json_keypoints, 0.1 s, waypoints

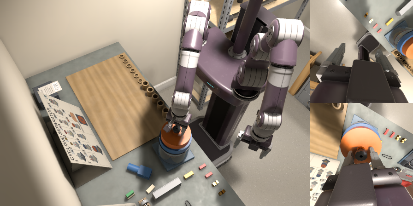R 396 157 248, 0 0 -100, -55 84 0, 50. L 234 411 320, 0 1 -100, 53 -85 0, 94. Base. Camera 805 601 1313, -31 -47 -82, -85 53 1
{"right": {"points": [396.4, 157.1, 367.8, 415.4, 128.1, 247.7, 377.1, 186.5, 247.9]}, "left": {"points": [233.4, 410.7, 440.3, 263.9, 362.9, 320.1, 203.6, 459.6, 320.4]}, "base": [0.0, 0.0, 0.000]}

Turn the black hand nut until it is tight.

{"right": {"points": [396.5, 158.3, 367.7, 404.3, 145.8, 247.6, 388.2, 170.9, 247.7]}, "left": {"points": [232.9, 410.8, 440.2, 263.8, 362.7, 320.3, 204.1, 459.9, 320.1]}, "base": [0.1, 0.5, 0.000]}
